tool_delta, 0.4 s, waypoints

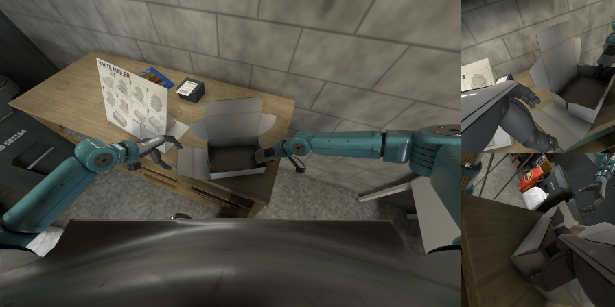R 136 612 321, 2 96 29, -100 4 -6, 6, tips 15 33 124, 21 53 126, 4 55 125. L -211 495 278, 40 91 -5, -27 7 -96, 73, tips 15 -3 125, 21 -90 126, 4 -91 126. Base. Head 0 60. Camera 641, 0 86 51, 100 0 0

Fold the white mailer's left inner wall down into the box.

R500500500500500500494t503531487i498481491m500491495 L546433517510498488501t500500500i500500500m500501500 B500500500
